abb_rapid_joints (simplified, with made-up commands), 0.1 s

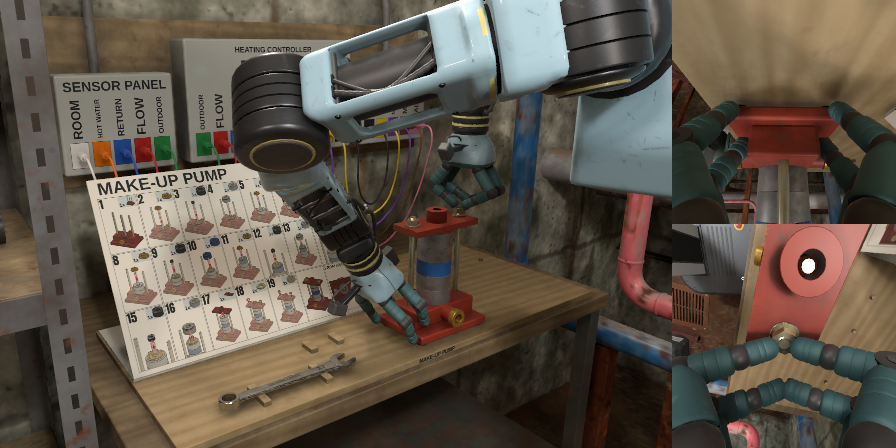R joints 87 47 -99 125 -98 82 -103, 364 -125 201, 0 0 -100, 100 5 0, 7, tips 19 -11 108, 19 12 108, -19 6 107, -19 -5 107. L joints 75 31 -118 92 -73 32 31, 394 15 43, -12 -53 -84, 97 -23 0, 73, tips 19 45 131, 19 -45 131, -19 -37 132, -19 37 133. Torso joints 793. Base. Camera -110 757 464, 63 -73 -28, -76 -65 0
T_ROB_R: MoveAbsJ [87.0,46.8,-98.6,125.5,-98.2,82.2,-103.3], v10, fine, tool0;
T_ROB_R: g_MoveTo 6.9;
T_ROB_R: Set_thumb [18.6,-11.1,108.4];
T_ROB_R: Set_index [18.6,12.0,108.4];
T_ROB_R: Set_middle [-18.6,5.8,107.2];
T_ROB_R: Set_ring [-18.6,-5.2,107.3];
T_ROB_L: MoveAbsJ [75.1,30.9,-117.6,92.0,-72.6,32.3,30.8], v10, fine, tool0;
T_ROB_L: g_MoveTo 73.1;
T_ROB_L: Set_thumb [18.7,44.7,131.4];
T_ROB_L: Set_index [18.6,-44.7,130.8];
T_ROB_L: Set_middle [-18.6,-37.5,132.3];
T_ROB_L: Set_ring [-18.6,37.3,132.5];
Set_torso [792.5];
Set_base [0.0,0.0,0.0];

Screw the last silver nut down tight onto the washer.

T_ROB_R: MoveAbsJ [85.8,46.8,-97.6,127.5,-98.8,83.3,-62.2], v80, fine, tool0;
T_ROB_R: g_MoveTo 0.0;
T_ROB_R: Set_thumb [18.6,-5.3,104.9];
T_ROB_R: Set_index [18.6,2.7,102.8];
T_ROB_R: Set_middle [-18.6,-0.3,102.3];
T_ROB_R: Set_ring [-18.6,1.1,102.4];
T_ROB_L: MoveAbsJ [75.4,30.8,-117.7,92.1,-72.7,32.5,31.0], v20, fine, tool0;
T_ROB_L: g_MoveTo 73.3;
T_ROB_L: Set_thumb [19.0,44.6,131.3];
T_ROB_L: Set_index [18.6,-45.0,130.8];
T_ROB_L: Set_middle [-18.6,-18.8,129.9];
T_ROB_L: Set_ring [-18.6,17.8,130.0];
Set_torso [790.6];
Set_base [-0.1,0.0,0.0];
